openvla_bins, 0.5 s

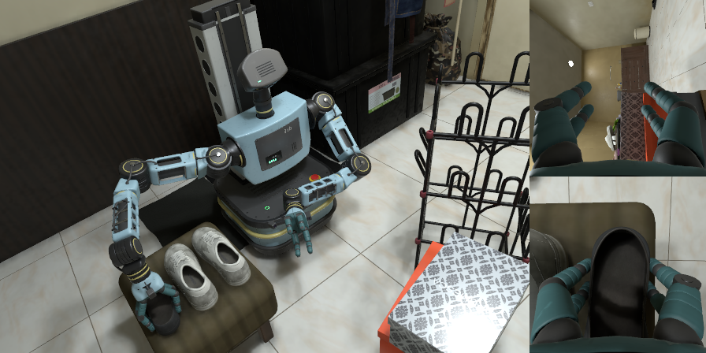R -287 392 1096, 38 87 30, -79 48 -38, 65, tips 19 -38 131, 19 44 131, -19 43 131, -19 -43 131. L 104 187 1131, 4 47 -88, 31 83 46, 69, tips 19 43 131, 19 -43 131, -19 -44 131, -19 44 131. Camera 1260, -17 -77 -62

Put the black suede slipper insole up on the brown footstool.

128 128 128 128 128 128 160 128 112 130 128 152 130 128 151 130 128 105 130 128 128 128 128 128 128 159 128 128 128 128 128 128 128 128 128 128 128 128
